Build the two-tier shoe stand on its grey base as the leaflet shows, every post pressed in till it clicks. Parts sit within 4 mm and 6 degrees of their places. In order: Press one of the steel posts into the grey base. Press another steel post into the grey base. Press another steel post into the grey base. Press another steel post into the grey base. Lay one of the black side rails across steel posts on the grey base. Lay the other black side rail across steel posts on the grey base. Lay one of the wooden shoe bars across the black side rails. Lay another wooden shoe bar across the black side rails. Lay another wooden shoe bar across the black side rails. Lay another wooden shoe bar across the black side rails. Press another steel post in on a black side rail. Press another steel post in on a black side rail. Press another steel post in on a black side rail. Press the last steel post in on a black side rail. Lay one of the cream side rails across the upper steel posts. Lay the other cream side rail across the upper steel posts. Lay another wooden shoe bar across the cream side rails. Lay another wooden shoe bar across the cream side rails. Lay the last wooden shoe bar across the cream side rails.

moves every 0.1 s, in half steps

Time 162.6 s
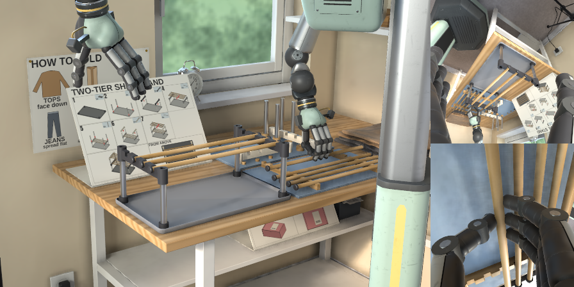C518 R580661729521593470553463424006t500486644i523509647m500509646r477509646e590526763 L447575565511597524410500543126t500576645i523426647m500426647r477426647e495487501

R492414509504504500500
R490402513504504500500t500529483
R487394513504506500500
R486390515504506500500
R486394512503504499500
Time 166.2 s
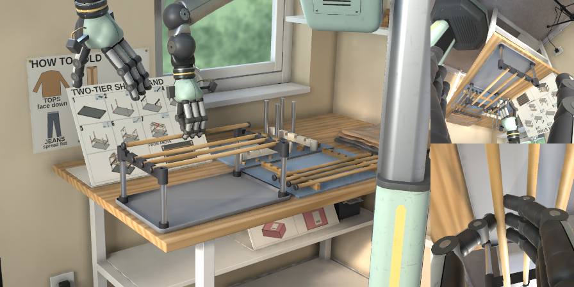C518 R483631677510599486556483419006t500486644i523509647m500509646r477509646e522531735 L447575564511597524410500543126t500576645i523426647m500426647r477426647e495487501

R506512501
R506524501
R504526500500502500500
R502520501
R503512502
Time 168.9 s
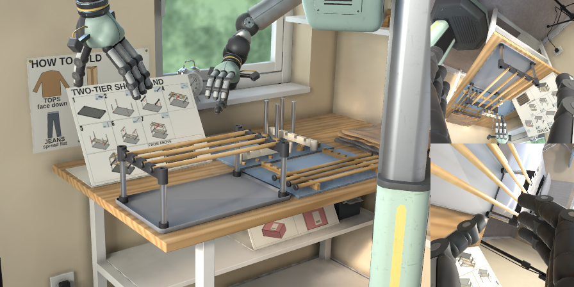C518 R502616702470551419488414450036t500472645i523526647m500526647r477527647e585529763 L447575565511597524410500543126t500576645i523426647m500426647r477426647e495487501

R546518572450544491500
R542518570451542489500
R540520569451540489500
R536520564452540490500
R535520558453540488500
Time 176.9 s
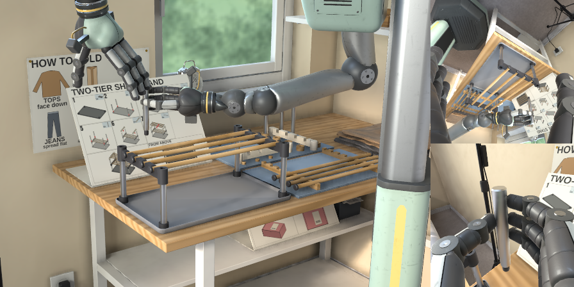C518 R453609672400500505505499600009t500485644i523513646m500512647r477512646e599591688 L447575565511597524410500543126t500576645i523426647m500426647r477426647e495487501

R440488422500480500500
R443492428500480500500
R459500445500484500500
R476504467500488500500
R490504485
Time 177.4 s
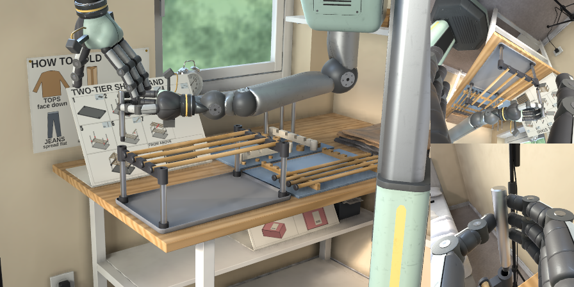C518 R441609657400500491491499600009t500485644i523513646m500512647r477512646e585593686 L447575564511597524409500543126t500576645i523426647m500426647r477426647e495487501

hold
hold
hold
R502500501
R502514501
R502528501
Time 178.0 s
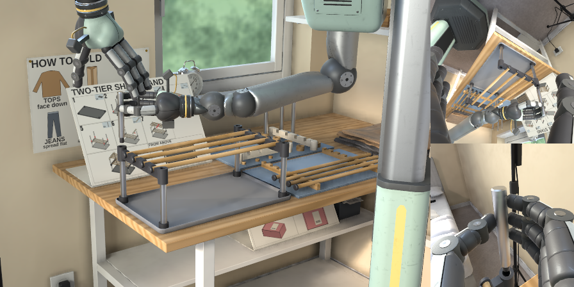C518 R441611657400500491491499600009t500485644i523513646m500512647r477512646e584593686 L447575564511597524410500543126t500576645i523426647m500426647r477426647e495487501

R502532501
R502532501
R503524502
R503518502
R505520503
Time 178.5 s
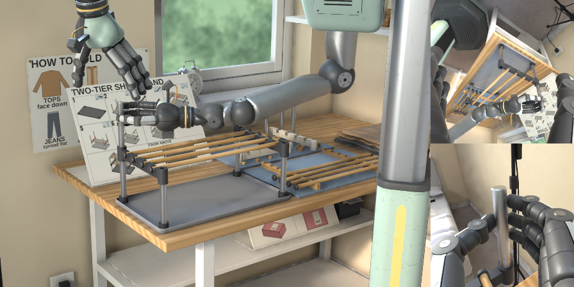C518 R440616657400499491491499600009t500485644i523513646m500512647r477512646e582593684 L447575564511597524410500543126t500576645i523426647m500426647r477426647e495487501

R505518503500500496500
hold
R505520503
hold
Rt500530483
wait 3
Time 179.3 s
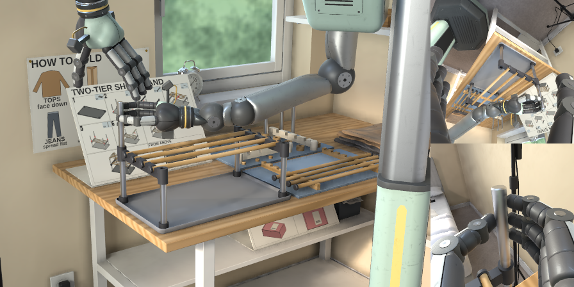C518 R440616657400499491491499600009t500485644i523513646m500512647r477512646e582593684 L447575564511597524410500543126t500576645i523426647m500426647r477426647e494487501

R508512502t500516493i500491497m500491497r500491497
R508506502t500499500i500499500m500499500r500499500
R505504503i500501500m500501500r500501500
hold
Rt500500499i500501499m500501499r500501499
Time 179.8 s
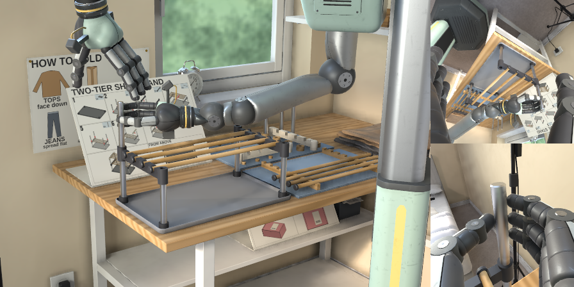C518 R441617657400501491491499600014t500483645i523514647m500514647r477514647e583593684 L446575565511597524410500543126t500576645i523426647m500426647r477426647e494487501

R508498502i500501500m500501500r500501500
R521496503t500496500i500505500m500505500r500505500
R538494507t500491500i500511500m500511500r500509500
R551492512500504500500t500488501i500512500m500512500r500511500
R558490523500508500500t500492500i500508500m500508500
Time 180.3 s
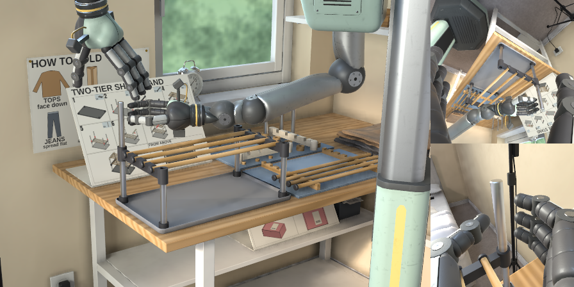C518 R449616659400501493493499600032t500475645i523524647m500524647r477523647e590592685 L447575565511597524410500543126t500576645i523426647m500426647r477426647e495487501

R568494543500512500500t500496500
R575498561499516502500
R578504572499518502500e567484512
R576506576499518502500e563482515
R573508577500518500500e561480511
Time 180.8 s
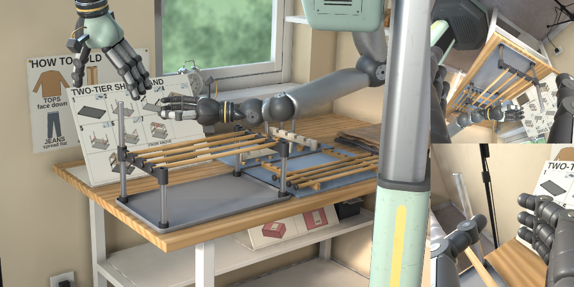C518 R469617676400501507507500600036t500473645i523526647m500526647r477526647e608589688 L447575565511597524410500543126t500576645i523426647m500426647r477426647e494487501

R573508577502520501500e557480506
R571510576501520503500
R573512577499518502500
R573510577500518500500
R570510577500518500500
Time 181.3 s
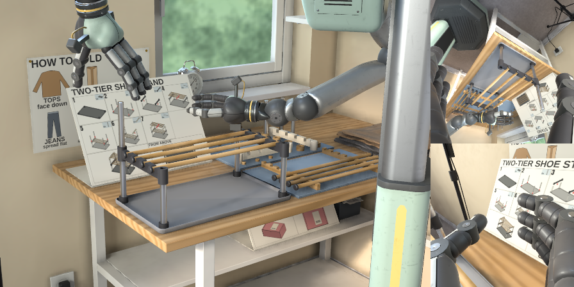C518 R488619697403501524524499597036t500473645i523526647m500526647r477526647e624582690 L447575564511597524410500543126t500576645i523426647m500426647r477426647e494487501

R572510578499518502500
R572512578499518502500
R572512578500518500500e534478502
R572510578500520500500e529480501
R570510577500520500500
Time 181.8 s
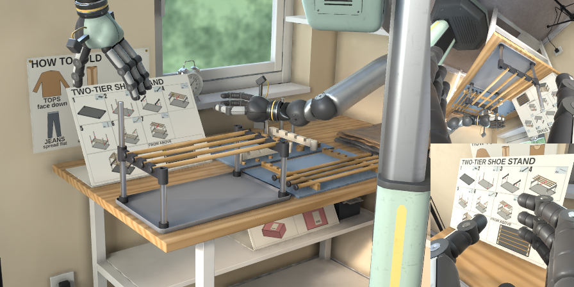C518 R507622718408501540540500592036t500473645i523526647m500526647r477526647e634576691 L447575565511597524410500543126t500576645i523426647m500426647r477426647e494487501

R570512577500518500500
R572512578502518501500
R573512577500518500500
R573510577499518502500
R570510577499518502500
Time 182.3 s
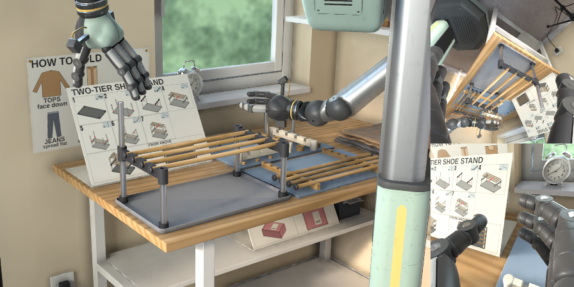C518 R527625739416500554554500584036t500473645i523526647m500526647r477526647e641571689 L447575565511597524410500543126t500576645i523426647m500426647r477426647e494487501

R570512577500520500500e509492496
R572512578500520500500
R572510578500518500500
R570510577500518500500
R572512578500518500500
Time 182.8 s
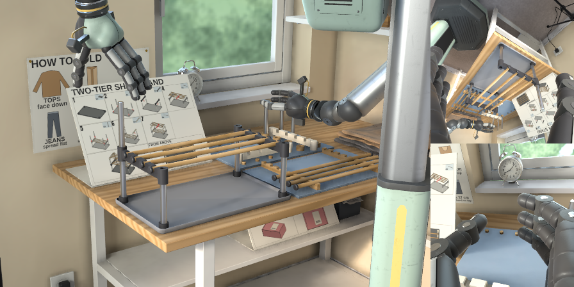C518 R546628760426500567567500574036t500473645i523526647m500526647r477526647e643569688 L447575565511597524410500543126t500576645i523426647m500426647r477426647e494487501

R570512577500518500500
R570512577500520500500e492506505
R567516578500520500500
R565522579500520500500
R565526579500520500500
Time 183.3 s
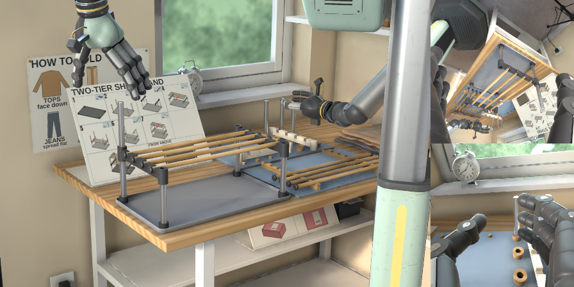C518 R564633781439500579579500561036t500473645i523526647m500526647r477526647e640571689 L447575565511597524410500543126t500576645i523426647m500426647r477426647e494487501

R560536578500522500500
R553546574500522500500
R540556566500522500500
R525562555498520499500
R511554537497516501500
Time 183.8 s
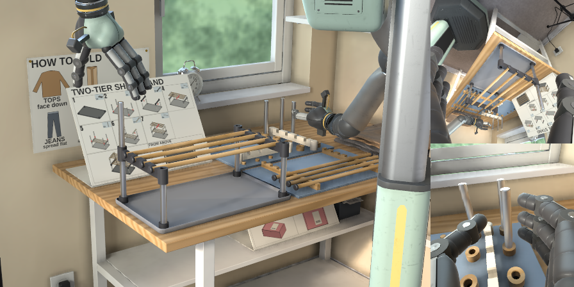C518 R575647799454500589589500546036t500473645i523526647m500526647r477526647e624582692 L447575565511597524410500543126t500576645i523426647m500426647r477426647e494487501

R502540520500510500500
R502520508500506500500
R501506503
hold
hold
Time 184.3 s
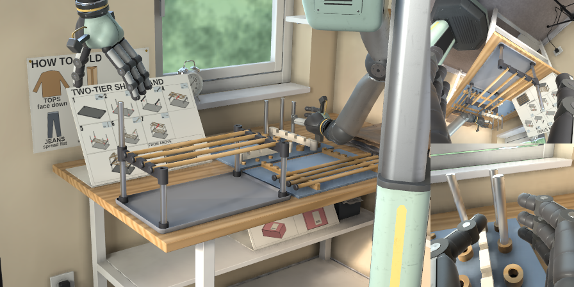C518 R575651801457500590590500543036t500473645i523526647m500526647r477526647e616585694 L447575565511597524410500543126t500576645i523426647m500426647r477426647e494487501

R492496521t500501500i500498500m500497500r500498500
R481494543t500504500i500495500m500494500r500495500
R479494546
R484498535t500504500i500495500m500494500r500495500
R492500521t500504500i500495500m500494500r500495500
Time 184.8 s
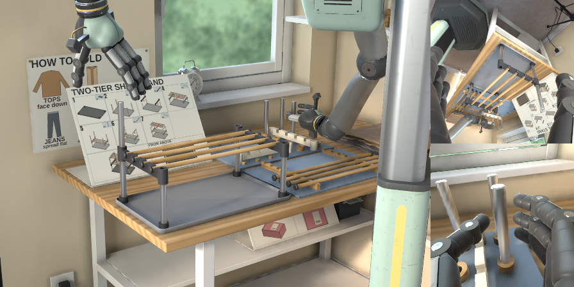C518 R571650810457500590590500543026t500476645i523521647m500520647r477521647e611585700 L447575565511597524410500543126t500576645i523426647m500426647r477426647e494487501

Rt500504500i500495500m500494500r500495500
Rt500504500i500495500m500494500r500495500
Rt500504501i500495500m500494500r500495500
Rt500504501i500495500m500494500r500495500
Rt500504500i500495500m500494500r500495500
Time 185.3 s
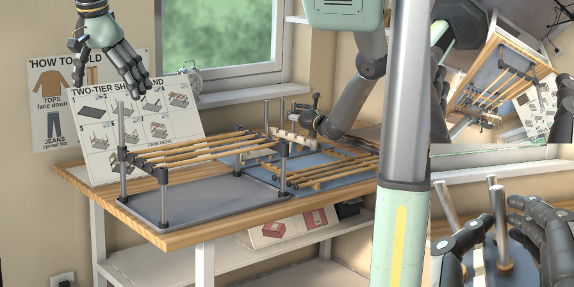C518 R571650810457500590590500543014t500481645i523514647m500512647r477514647e611585701 L447575565511597524410500543126t500576645i523426647m500426647r477426647e494487501

Rt500501500i500495500m500498499r500495500
Ri500495500m500499499r500495500
Ri500494500r500499500
Rt500508497i500497498m500495498r500497498
Rt500520491i500492496m500489496r500491496
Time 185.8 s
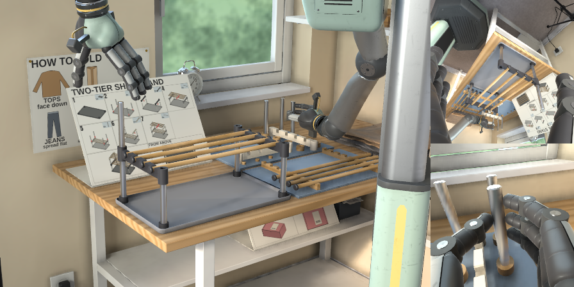C518 R571650810457500590590500543012t500481645i523510647m500511647r477511647e611585701 L447575565511597524410500543126t500576645i523426647m500426647r477426647e494487501

Rt500531484i500487493m500483493r500485493
R502488501501500498500t500532482i500484492m500482492r500483492
R502468501e540486499
R501442498499498502500t500530483
R499420495498492503500
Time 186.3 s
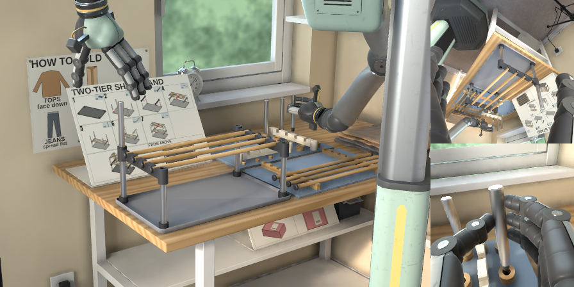C518 R570641810456500590590501544009t500483644i523510646m500510647r477511646e619583700 L447575565511597524410500543126t500576645i523426647m500426647r477426647e494487501

R490406485500484504500
R481402470500478504500
R471408455500474504500e581438505
R462418440502472504500e570440505
R455434427503474502500e551452500
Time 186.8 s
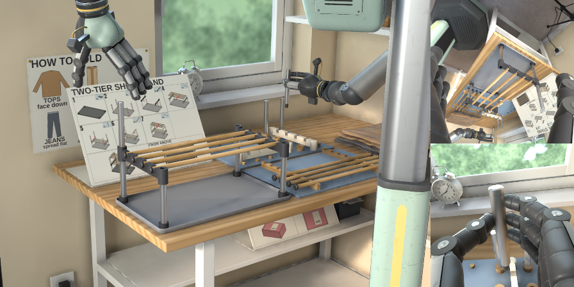C518 R562618798438499579579503562009t500483644i523510646m500510647r477511646e642567699 L447575565511597524410500543126t500576645i523426647m500426647r477426647e494487501

R453450418504476500500e540460496
R452462413504476500500e528470496
R450476409507476500500e520480494
R451484407508478498500e513488494
R449490406507480497500e509492496
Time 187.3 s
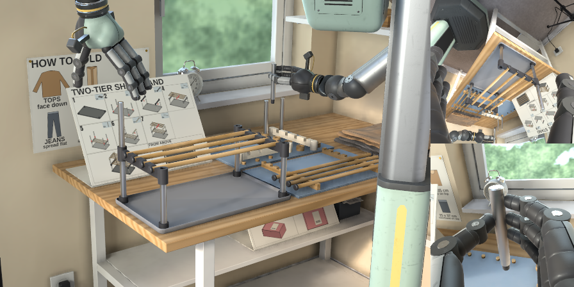C518 R548610774424497564564498576009t500483644i523510646m500510647r477511646e650560698 L447575565511597524410500543126t500576645i523426647m500426647r477426647e494487501

R450494405507480497500e505494499
R451494407508480498500e501498498
R450494405507480497500
R450494405505480499500
R450496405505480499500e497502510
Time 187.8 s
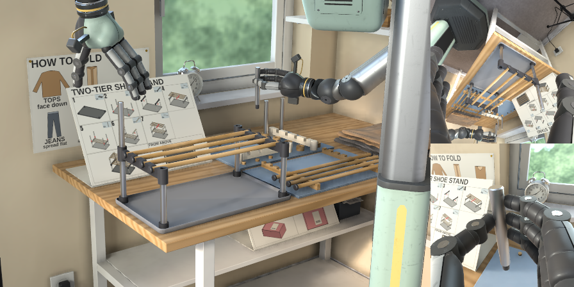C518 R533609747413496550550492586009t500483644i523510646m500510647r477511646e650559696 L447575565511597524410500543126t500576645i523426647m500426647r477426647e494487501

R450496405505478499500t500529484m500481491
R450494405504478498500
R452494406504478498500
R452492406504478498500
R453492404501478498500
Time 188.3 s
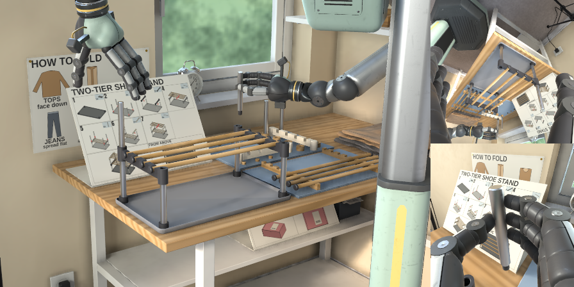C518 R519608721405497532532488594009t500483644i523510646m500510647r477511646e648561699 L447575565511597524410500543126t500576645i523426647m500426647r477426647e494487501

R455492405499478497500
R454492405501476498500e478516517
R455492405500476500500e474520517
R455494405497476501500
R455492405496476500500
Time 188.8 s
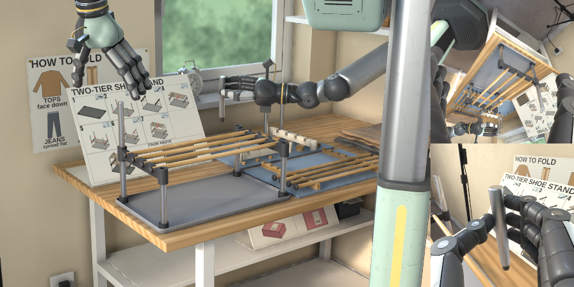C518 R505606695401498511511489599009t500483644i523510646m500510647r477511646e642567701 L447575565511597524410500543126t500576645i523426647m500426647r477426647e494487501

R454490405497474498500
R456490403497474498500
R457492404496474500500
R457492404493474500500
R456490403493472500500
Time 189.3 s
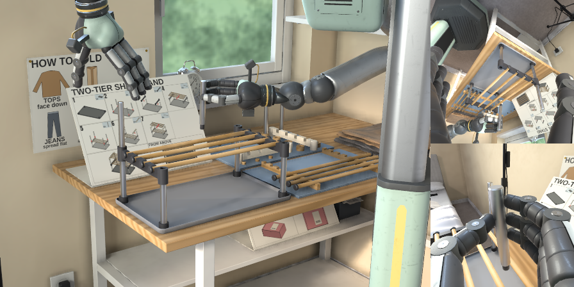C518 R492604667401499488488493599009t500483644i523510646m500510647r477511646e632575700 L447575565511597524410500543126t500576645i523426647m500426647r477426647e494487501

R457490404494472499500e444534504
R457490404494472499500e441534502
R457492404493474500500e437534492
R457494404494474499500
R458498403494472499500
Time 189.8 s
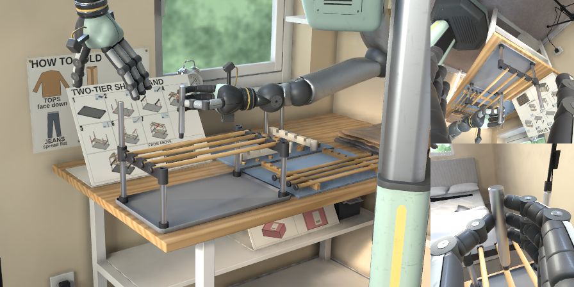C518 R480603641407498464464499593009t500483644i523510646m500510647r477511646e616584699 L447575565511597524410500543126t500576645i523426647m500426647r477426647e494487501

R459502401495472497500
R462510405498472496500
R468520410501474498500
R479524427504478498500
R490524450504484498500
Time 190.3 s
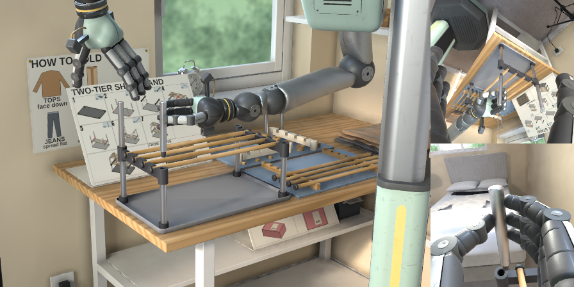C518 R471607617417500444444500583009t500483644i523510646m500510647r477511646e598590693 L447575564511597524410500543126t500576645i523426647m500426647r477426647e494487501

R498518476504490498500
R502508492
hold
hold
hold
R501502503498500499500
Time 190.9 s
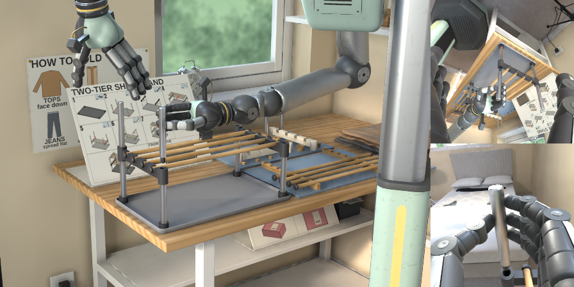C518 R471609615419501442442500581009t500483644i523510646m500510647r477511646e595591693 L447575565511597524410500543126t500576645i523426647m500426647r477426647e495487501

R501508505496500500500
R501516505
R502526504497500501500
R502534501t500529485i500483492m500480490
R502536501
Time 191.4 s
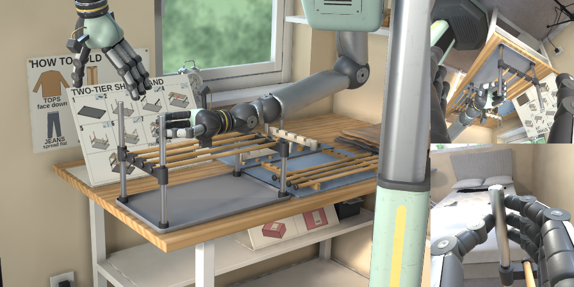C518 R470615615419500442442502581009t500483644i523510646m500510646r477511646e594591692 L447575565511597524410500543126t500576645i523426647m500426647r477426647e494487501

R502530501
R505528503
Rt500530483i500484492m500482492r500484493
R505522503503500495500
R505520503
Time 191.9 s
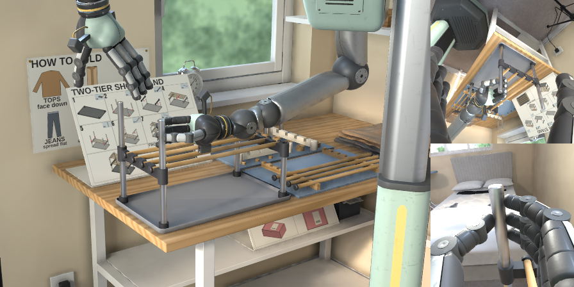C518 R470617615419498442442502581009t500483644i523510646m500510646r477511646e592591691 L447575565511597524410500543126t500576645i523426647m500426647r477426647e494487501

hold
R507520504
hold
hold
R507518504
R507518504503500495500
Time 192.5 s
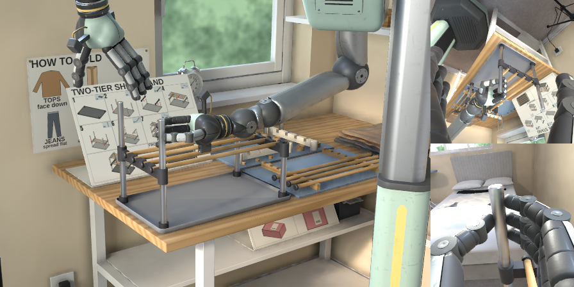C518 R470617615418499442442502581009t500483644i523510646m500510646r477511646e593591691 L447575565511597524410500543126t500576645i523426647m500426647r477426647e494487501

hold
hold
R507512504t500524489i500488495m500486495r500487495
R507504504t500508497i500496498m500495498r500496498
Rt500499500i500501500m500500499r500500499
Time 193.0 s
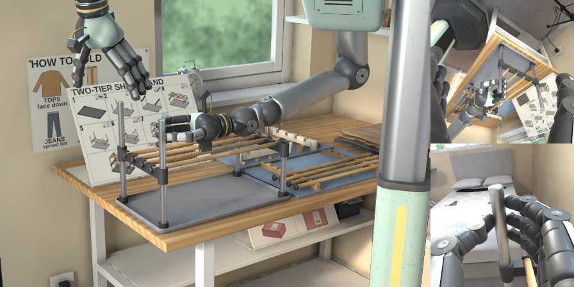C518 R471617615418500442442502582010t500483644i523510647m500511647r477511647e593591691 L447575564511597524410500543126t500576645i523426647m500426647r477426647e494487501

Rm500501500r500501500
R505504503i500501500
R507500504t500500499m500501500r500501500
R518496513t500498500i500503500m500503500r500503500
R532494524500502500500t500493500i500508500m500509500r500509500
